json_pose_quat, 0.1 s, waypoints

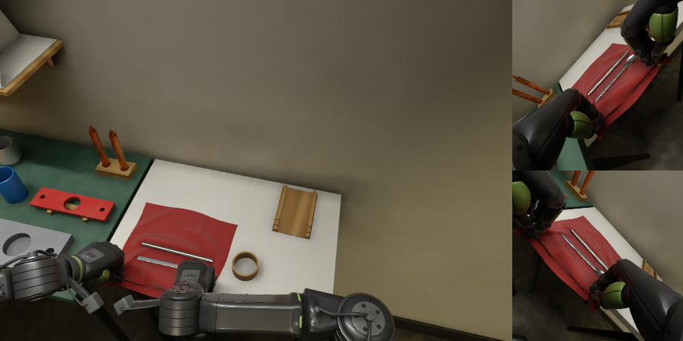R 401 76 874, 2 0 -100, 96 27 2, 0, tips 14 44 124, 22 52 126, 3 49 126, -13 47 122, -28 49 109. L 389 250 874, 2 0 -100, -97 24 -2, 0, tips 13 -47 122, 21 -45 124, 3 -50 127, -13 -47 121, -28 -49 109. Base. Camera 127 -118 1666, 63 14 -76, 26 -97 3
{"right": {"position": [0.401, 0.076, 0.874], "rotation": [0.007, 0.606, 0.795, 0.006], "gripper": 0.000, "thumb": [0.014, 0.044, 0.124], "index": [0.022, 0.052, 0.126], "middle": [0.003, 0.049, 0.126], "ring": [-0.013, 0.047, 0.122], "little": [-0.028, 0.049, 0.109]}, "left": {"position": [0.389, 0.250, 0.874], "rotation": [0.007, -0.615, 0.788, -0.007], "gripper": 0.000, "thumb": [0.013, -0.047, 0.122], "index": [0.021, -0.045, 0.124], "middle": [0.003, -0.050, 0.127], "ring": [-0.013, -0.047, 0.121], "little": [-0.028, -0.049, 0.109]}, "base": [0.000, 0.000, 0.000]}

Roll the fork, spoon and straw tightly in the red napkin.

{"right": {"position": [0.392, 0.075, 0.879], "rotation": [0.008, 0.607, 0.794, 0.005], "thumb": [0.021, 0.081, 0.100], "index": [0.018, 0.026, 0.113], "middle": [0.005, 0.036, 0.119]}, "left": {"position": [0.381, 0.250, 0.879], "rotation": [0.009, -0.615, 0.789, -0.007], "thumb": [0.021, -0.081, 0.100], "index": [0.018, -0.026, 0.114], "middle": [0.005, -0.035, 0.118]}}
